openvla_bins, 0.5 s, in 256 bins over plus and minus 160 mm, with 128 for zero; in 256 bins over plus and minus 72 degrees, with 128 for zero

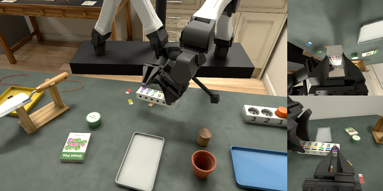R 6 -50 756, -36 85 -39, -90 -20 40, 14. L 96 12 709, -47 50 73, -45 58 -68, 40. Camera 580, -2 -75 -66

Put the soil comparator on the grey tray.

129 134 132 130 126 131 44 128 128 128 128 128 128 100
